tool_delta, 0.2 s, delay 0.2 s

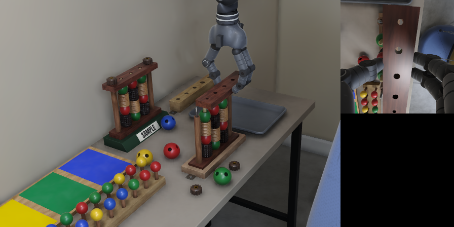R 125 593 1316, -1 100 0, 81 1 -59, 44, tips 0 -33 176, 15 33 178, -15 34 178. Base. Camera 840, -3 46 89, 100 7 0

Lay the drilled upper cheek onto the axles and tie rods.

R501470505499498499485t500523492i500481495m500482495 B500500500
